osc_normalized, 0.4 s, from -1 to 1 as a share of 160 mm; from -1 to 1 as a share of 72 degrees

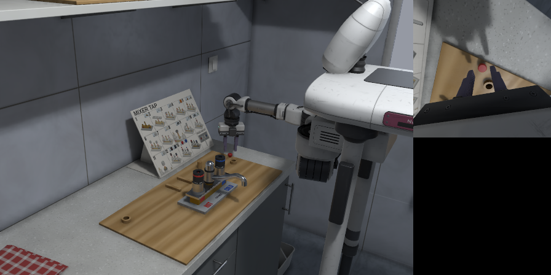R 728 -339 52, -1 0 -100, -77 -64 0, 36. Base. Camera -73 1123 801, 50 -78 -39, -84 -55 3

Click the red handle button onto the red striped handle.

[0.000, 0.006, -0.084, 0.000, 0.000, 0.000, 0.35, 0.000, 0.000, 0.000]
